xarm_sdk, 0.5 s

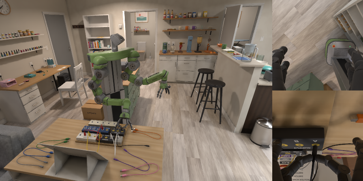R 395 -201 846, 44 -52 -74, 75 66 -2, 126, tips 18 -84 142, 18 82 143, -18 1 137, -18 -19 139. L 360 387 991, 0 0 -100, 0 -100 0, 126, tips 18 74 147, 18 -74 147, -18 -74 147, -18 74 147. Base. Camera 1383 -782 1775, -72 55 -43, 62 78 -4
right.set_servo_cartesian([394.8, -201.3, 846.4, -178.4, 42.6, 132.7])
right.set_gripper_position(850)
right.move_thumb(18.3, -83.8, 142.2)
right.move_index(18.4, 82.3, 142.6)
right.move_middle(-18.4, 1.2, 136.9)
right.move_ring(-18.4, -18.5, 138.7)
left.set_servo_cartesian([359.7, 386.5, 990.6, 179.9, -0.1, 0.0])
left.set_gripper_position(850)
left.move_thumb(18.4, 74.0, 146.6)
left.move_index(18.4, -74.1, 146.5)
left.move_middle(-18.4, -74.1, 146.5)
left.move_ring(-18.4, 74.1, 146.5)
base.move(0.0, 0.0, 0.0)

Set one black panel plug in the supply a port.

right.set_servo_cartesian([395.8, -202.2, 830.1, -178.5, 41.4, 132.8])
right.move_thumb(24.5, -79.3, 144.5)
right.move_index(18.4, 82.1, 142.5)
right.move_middle(-18.4, -12.0, 126.0)
right.move_ring(-18.4, -4.3, 135.5)
left.set_servo_cartesian([362.2, 386.1, 990.0, 180.0, 0.1, 0.0])
